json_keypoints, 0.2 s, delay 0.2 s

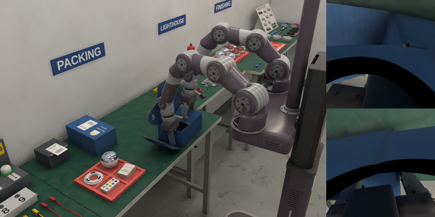R 469 -86 88, 0 12 -99, 2 -99 -12, 75. L 450 103 26, -19 0 -98, 1 -100 0, 7. Base. Camera -229 1212 911, 49 -74 -47, -84 -54 -3
{"right": {"points": [469.0, -100.1, 206.7, 468.3, -38.3, 93.3, 470.2, -132.7, 81.8]}, "left": {"points": [472.0, 102.8, 144.0, 449.7, 89.1, 26.1, 449.4, 116.3, 26.1]}, "base": [0.0, 0.0, 0.000]}

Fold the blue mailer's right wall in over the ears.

{"right": {"points": [469.9, -96.0, 163.9, 470.0, -56.6, 44.0, 471.5, -135.2, 43.9]}, "left": {"points": [472.6, 102.9, 134.1, 446.5, 89.7, 16.9, 446.1, 116.7, 17.1]}, "base": [0.0, -0.1, -0.001]}
